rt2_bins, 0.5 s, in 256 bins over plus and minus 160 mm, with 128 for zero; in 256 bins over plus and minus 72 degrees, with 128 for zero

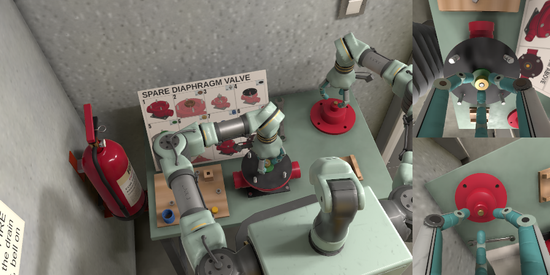R 603 -375 116, 0 0 -100, -49 87 0, 49, tips 0 -32 146, 28 17 146, -28 16 146. L 432 -43 127, 0 0 -100, 93 36 0, 32, tips 0 24 146, 21 -12 147, -21 -12 146. Camera -220 238 1307, 57 -9 -82, -29 -95 -10

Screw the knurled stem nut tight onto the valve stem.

0 128 128 128 128 128 128 166 128 128 128 128 128 128 128 128 128 128 128 128 128 128 227 197 128 128 128 128 128 128 128 128 128
